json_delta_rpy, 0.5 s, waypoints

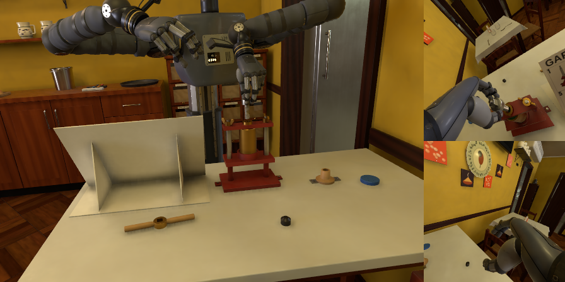R 526 -248 434, 21 54 -81, 93 15 34, 59, tips 15 10 124, 24 84 125, 6 84 125, -10 40 66, -22 39 60. L 410 -36 289, 0 -1 -100, -99 13 0, 25, tips 15 -26 124, 24 -66 125, 6 -66 125, -10 -43 56, -22 -42 51. Camera 1201 -457 465, -89 33 -33, 37 93 -6

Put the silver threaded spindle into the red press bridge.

{"right": {"position": {"x": -0.3, "y": 0.5, "z": 0.3}, "thumb": {"thumb_x": 0.0, "thumb_y": -0.2, "thumb_z": 0.0}, "index": {"index_x": 0.1, "index_y": 0.3, "index_z": 0.0}, "middle": {"middle_x": 0.0, "middle_y": 0.1, "middle_z": 0.0}, "ring": {"ring_x": 0.0, "ring_y": 0.1, "ring_z": -0.1}, "little": {"little_x": 0.3, "little_y": 0.1, "little_z": -0.5}}, "left": {"position": {"x": -1.0, "y": 1.7, "z": -8.5}, "rotation": {"roll": -0.2, "pitch": -0.1, "yaw": 0.0}, "grip": 0.11, "thumb": {"thumb_x": 3.2, "thumb_y": -28.2, "thumb_z": -10.2}, "index": {"index_x": -1.6, "index_y": 14.2, "index_z": -4.4}, "middle": {"middle_x": -0.2, "middle_y": 14.4, "middle_z": -5.9}, "ring": {"ring_x": -0.3, "ring_y": 0.6, "ring_z": 0.1}, "little": {"little_x": 0.5, "little_y": 0.4, "little_z": 0.8}}}
